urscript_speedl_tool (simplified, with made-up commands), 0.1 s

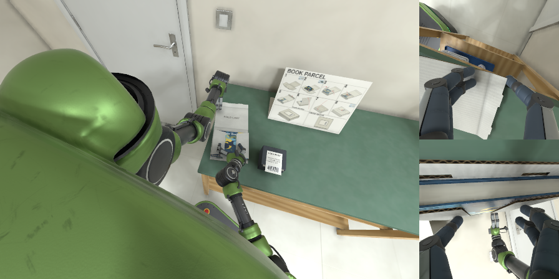R 110 763 389, -14 49 86, -99 -7 -12, 97, tips 0 -56 145, 12 61 145, -12 55 147. L 58 795 711, -2 99 -16, 3 16 99, 51, tips 0 36 146, 12 -33 147, -12 -30 146. Base. Camera 810, 0 87 49, 100 0 0

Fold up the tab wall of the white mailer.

right: speedl(in_tool([0.000, 0.000, 0.000, 0.00, 0.00, 0.00]), a=5)
right: rq_move(67)
right: set_thumb([0.000, 0.000, 0.000])
right: set_index([0.000, 0.000, 0.000])
right: set_middle([0.000, 0.000, 0.000])
left: speedl(in_tool([-0.001, -0.017, -0.009, -0.30, -0.02, 0.00]), a=5)
left: rq_move(154)
left: set_thumb([0.000, 0.000, 0.000])
left: set_index([0.000, 0.000, 0.000])
left: set_middle([0.000, -0.021, 0.005])
set_base([0.000, 0.000, 0.00])
